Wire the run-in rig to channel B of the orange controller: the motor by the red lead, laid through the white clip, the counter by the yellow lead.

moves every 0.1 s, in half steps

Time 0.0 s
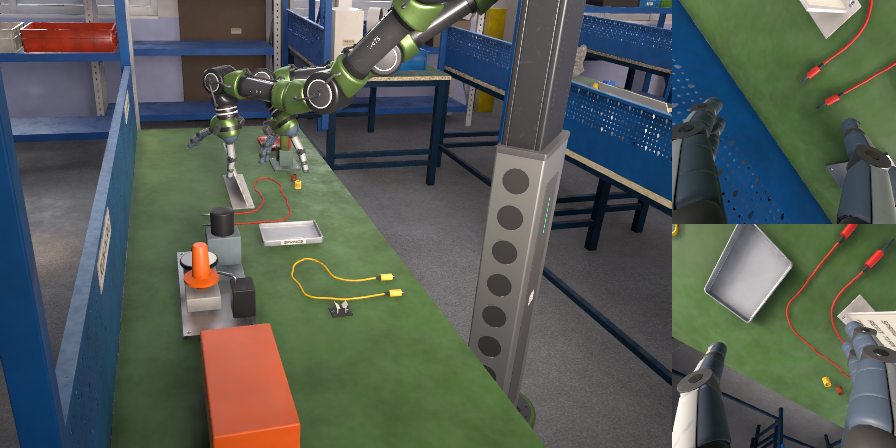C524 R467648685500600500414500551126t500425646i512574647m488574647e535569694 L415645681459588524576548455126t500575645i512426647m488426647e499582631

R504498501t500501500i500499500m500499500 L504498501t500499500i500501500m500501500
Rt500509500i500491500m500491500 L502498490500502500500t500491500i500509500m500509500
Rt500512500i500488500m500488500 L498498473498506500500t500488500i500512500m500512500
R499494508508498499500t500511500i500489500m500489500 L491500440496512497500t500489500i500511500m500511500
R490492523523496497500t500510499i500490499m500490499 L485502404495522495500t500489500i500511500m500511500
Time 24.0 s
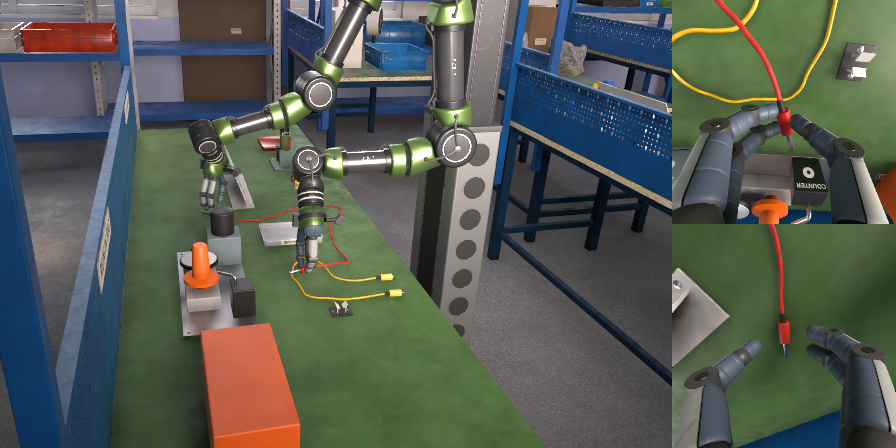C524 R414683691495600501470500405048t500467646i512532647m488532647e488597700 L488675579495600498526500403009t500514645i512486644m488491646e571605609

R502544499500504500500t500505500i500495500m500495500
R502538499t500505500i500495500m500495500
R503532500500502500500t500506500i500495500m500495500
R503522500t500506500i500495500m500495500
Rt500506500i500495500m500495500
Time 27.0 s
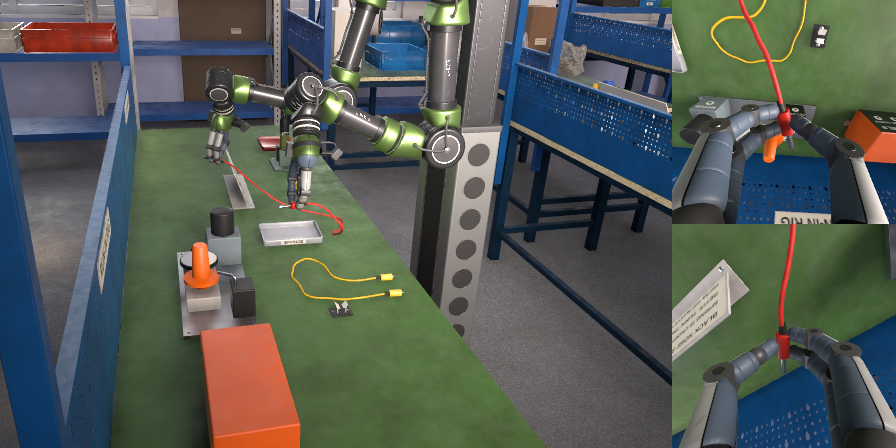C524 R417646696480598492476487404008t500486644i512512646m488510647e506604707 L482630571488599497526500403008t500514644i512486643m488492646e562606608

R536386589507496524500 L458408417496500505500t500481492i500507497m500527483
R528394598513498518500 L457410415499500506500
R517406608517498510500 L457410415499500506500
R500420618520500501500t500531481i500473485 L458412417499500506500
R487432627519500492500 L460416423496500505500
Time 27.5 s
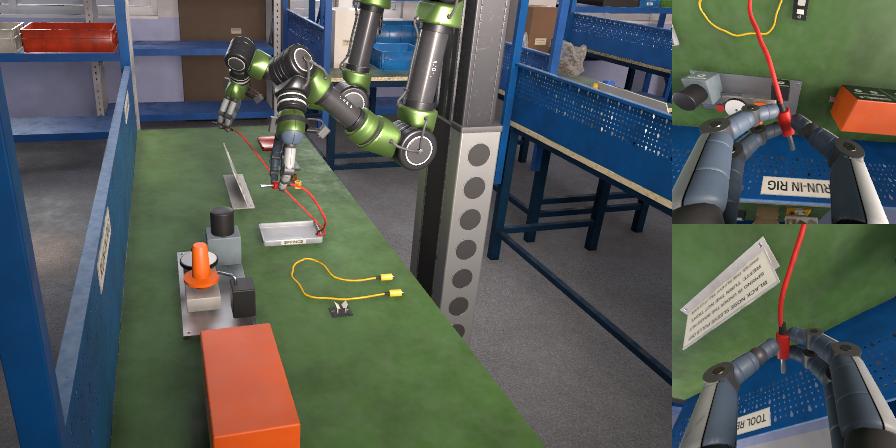C524 R421628712469595497480490402008t500486644i512512646m488510647e513605711 L474614557485599496526501403009t500515645i512486643m488492646e544606602

R476438632515500482500 L468430437
R472444637508498480500 L477448453498500504500
R471446636502496479500 L488468472
R473450629499496481500
R480458607501496487500 L500492497498500501500
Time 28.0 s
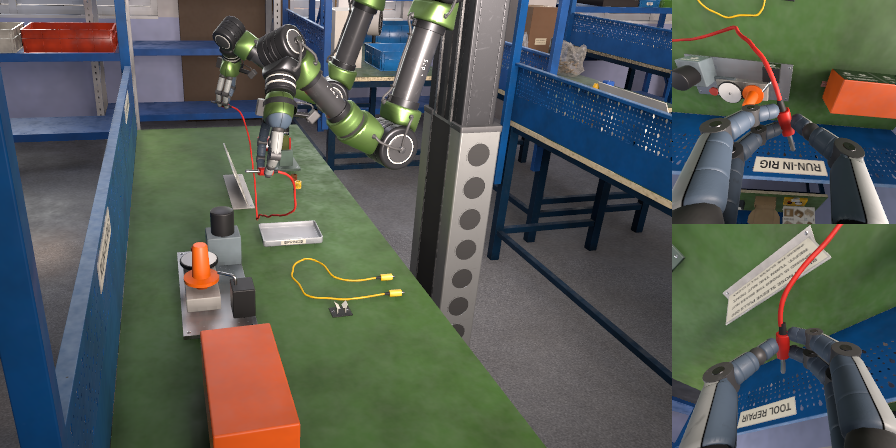C524 R415616739481598502481499402008t500486644i512512646m488510647e499602715 L469603546482598496526500403009t500515645i512486643m488492645e534603596

R486468581
R493480549502498499500 L503498500
hold
Lt500479490i500506498m500526485
hold
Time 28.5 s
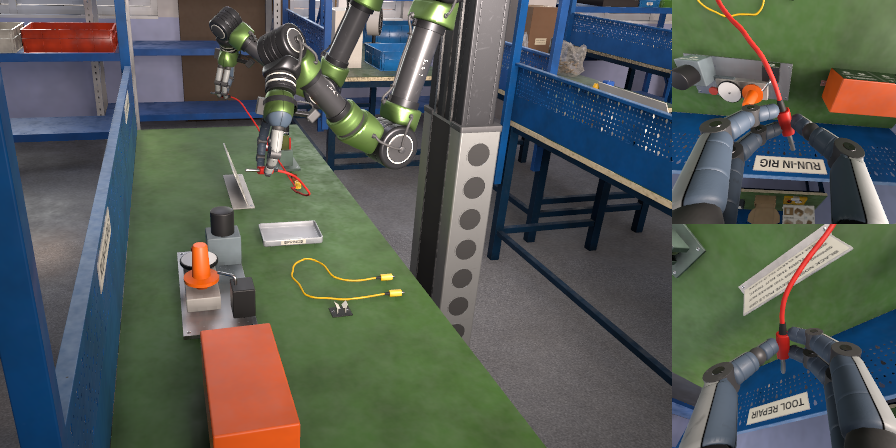C524 R413612750483599502482499402008t500486644i512512646m488510647e493600719 L469603546482598495526500403009t500515645i512486643m488492645e534603596

hold
hold
hold
hold
Rt500531482m500470482
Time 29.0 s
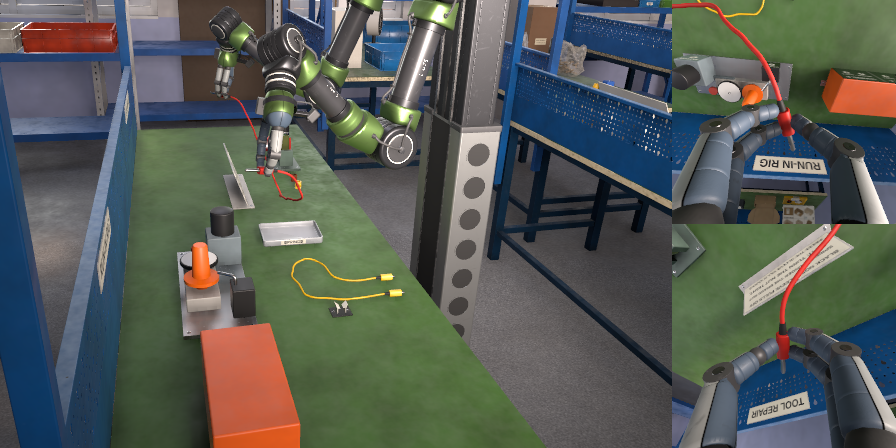C524 R413612750483599503482500402008t500486644i512512646m488510647e493600719 L468603546482598495526500403009t500515645i512486643m488492646e534603596

L504500499
hold
hold
hold
hold
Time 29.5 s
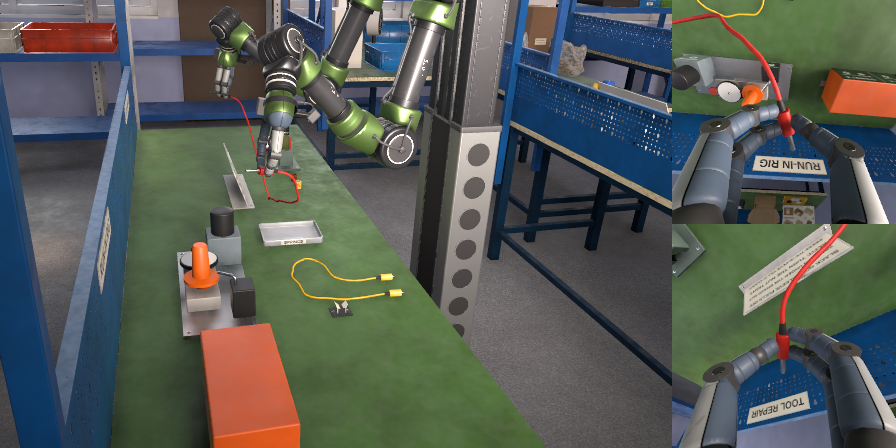C524 R413612750483599503482500402008t500486644i512512646m488510647e493600719 L469603546482598495526500403009t500515645i512486643m488492646e534603596

hold
hold
Ri500472484
hold
hold
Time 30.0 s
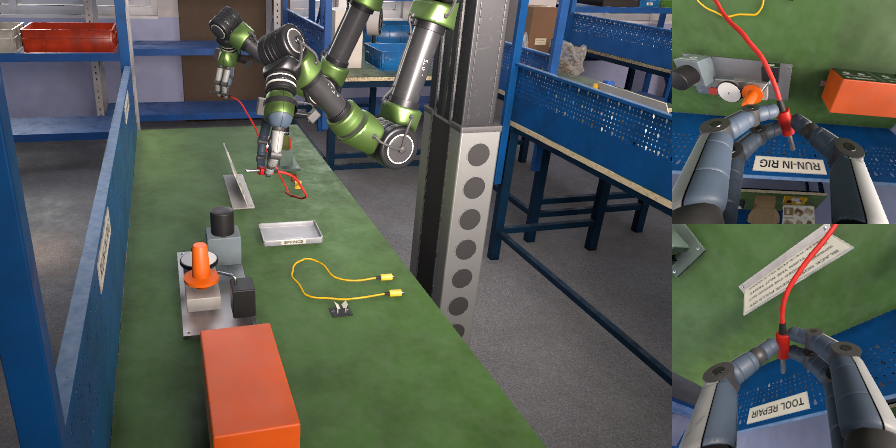C524 R413612750483599503482500402008t500486644i512512646m488510647e493600719 L469603546482598495526500403009t500515645i512486643m488492646e534603596

hold
hold
hold
hold
Rt500530483
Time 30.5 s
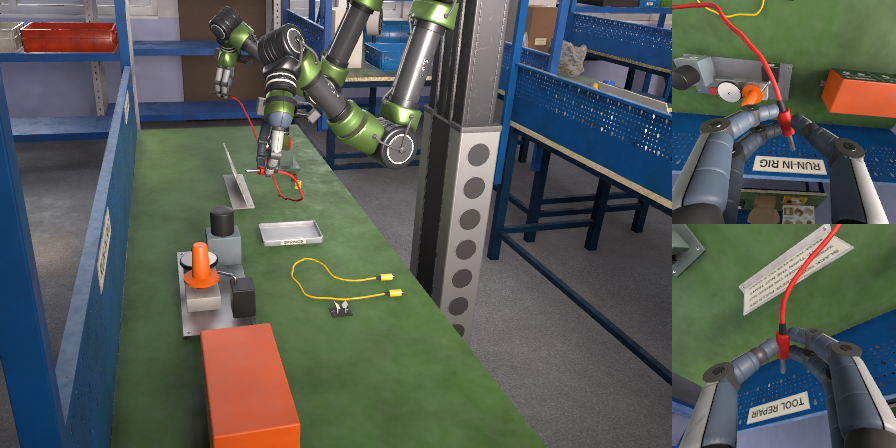C524 R413612750483599503482500402008t500486644i512512646m488510647e493600719 L469603546482598495526500403009t500515645i512486643m488492646e534603596

hold
B499502500
B498509500
L503498498 B496519500
B494529500
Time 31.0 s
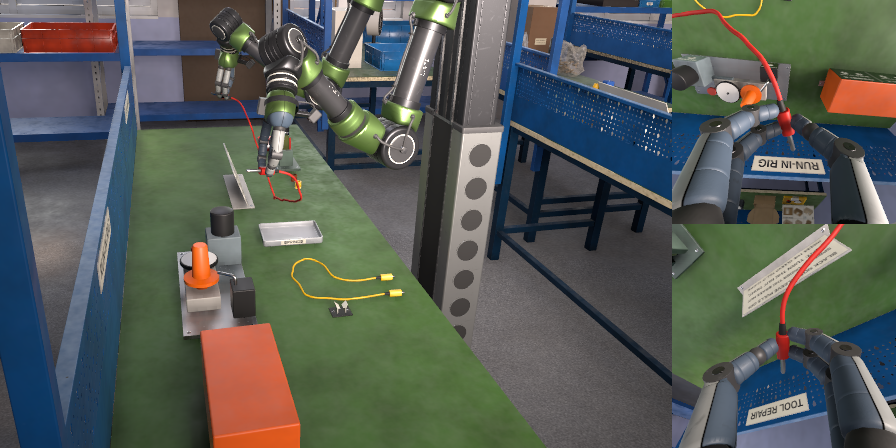C524 R414613748483599502482499402008t500486644i512512646m488510647e495600716 L470602545482598494526499403009t500515645i512486643m488492646e535603593

B491539500
B489548500
B488555499
B487560499
B486565499
